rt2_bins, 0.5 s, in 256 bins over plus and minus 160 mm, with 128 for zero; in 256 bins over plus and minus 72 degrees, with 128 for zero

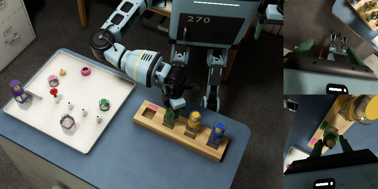R 445 -128 913, 0 -1 -100, 87 49 0, 54. L 273 207 1197, 0 0 -100, 0 -100 0, 110. Base. Camera 1187 -163 2019, -59 -7 -81, -12 99 0

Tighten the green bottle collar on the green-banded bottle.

0 128 128 128 128 128 153 167 128 128 128 128 128 128 0 128 128 128
